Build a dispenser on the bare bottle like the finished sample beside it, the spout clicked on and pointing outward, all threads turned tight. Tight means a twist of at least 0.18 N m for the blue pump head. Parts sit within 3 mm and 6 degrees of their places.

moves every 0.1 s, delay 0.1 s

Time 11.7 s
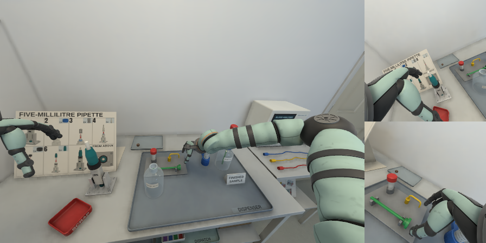C528 R511608362466594495485500599035t513506604i513571605m505537562e590533311 L428556304533594512539498408081t513523596i518399597m503397597e378527218 E475518

R501516498t501515499i501486499m500500499 L528548521510502475500t500498501i500502502m500504502
R500508498t500501500i500499500m500500501 L528548521510502476500t500497502
Rt500511499i500488499m500500499e494498503 L528549521510502476500t501493504i500504502m500502501
Rt499495500i499506500m500500501 L529550521510501475500t501475509i500518506m500510503
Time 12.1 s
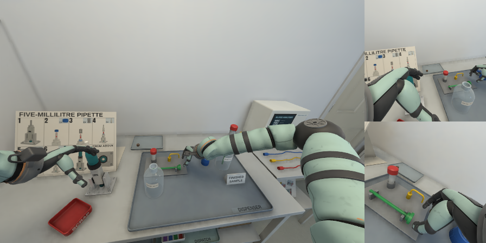C528 R511614362466594495485500599023t513514604i514563605m505537562e589537313 L439574313561577521536497407081t512522596i518401599m503401600e375545223 E475518

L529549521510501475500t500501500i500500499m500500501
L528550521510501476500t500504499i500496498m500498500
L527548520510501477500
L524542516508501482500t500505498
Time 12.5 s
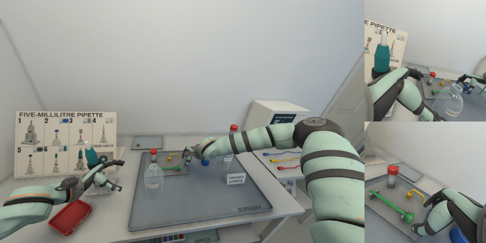C528 R511614362466594495485500599029t512510604i513568605m505537563e588536314 L453595323584546528532498405081t513515601i518406601m503404601e379575229 E475518

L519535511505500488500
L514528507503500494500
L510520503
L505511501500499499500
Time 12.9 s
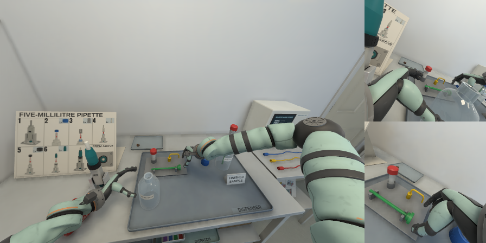C528 R511614362466594495485500599031t512510604i513569605m505537563e588536313 L462612329592527529530500405081t513520599i518402599m503401601e389596231 E475518

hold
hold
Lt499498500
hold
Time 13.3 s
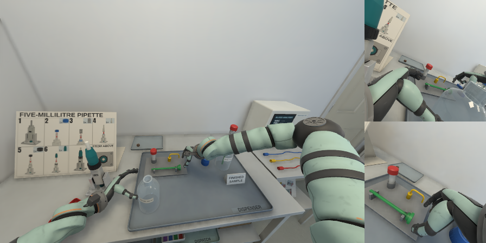C528 R511614362466594495485499599031t512510604i513569605m505537563e588536314 L463614329592526530531499405081t513521598i518402599m503401601e391598231 E475518

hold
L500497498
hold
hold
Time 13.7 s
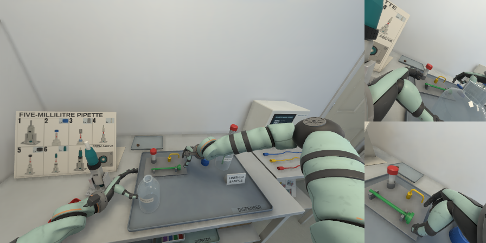C528 R511614362466594495485500599031t512510604i513569605m505537563e588536313 L463614329592526530531499405081t512519598i518402599m503401601e391598231 E475518

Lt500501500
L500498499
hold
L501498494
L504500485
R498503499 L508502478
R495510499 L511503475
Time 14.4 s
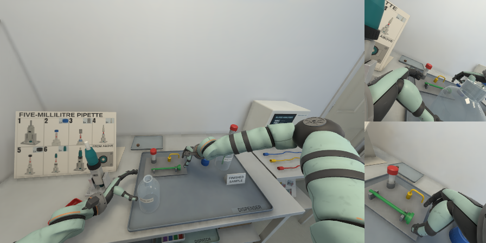C528 R511614362466594495485500599031t512510604i513569605m505537563e588536313 L463613327592526530531499405081t512520598i518402599m503401601e391601228 E475518

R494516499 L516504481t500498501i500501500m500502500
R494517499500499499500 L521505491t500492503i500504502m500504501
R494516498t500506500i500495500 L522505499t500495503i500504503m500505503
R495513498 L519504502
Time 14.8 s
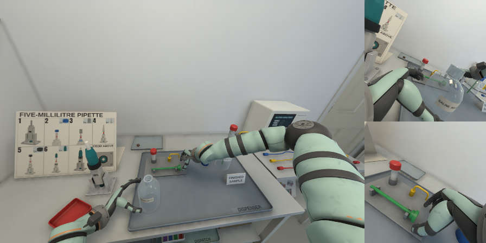C528 R508621362467594495485500599031t512510604i513569605m505537563e585541316 L470616319592526530531500405081t512518599i518403599m503403601e396609223 E475518

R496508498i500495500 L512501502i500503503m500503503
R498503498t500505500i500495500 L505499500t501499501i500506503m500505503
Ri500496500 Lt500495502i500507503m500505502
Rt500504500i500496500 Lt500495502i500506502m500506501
